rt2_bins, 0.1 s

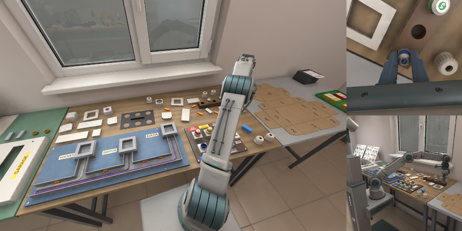R 538 -466 52, 0 0 -100, 85 52 0, 19. Base. Camera 1 124 550, 68 -22 -70, -31 -95 0

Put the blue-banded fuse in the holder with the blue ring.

0 128 128 136 128 128 128 254 128 128 128
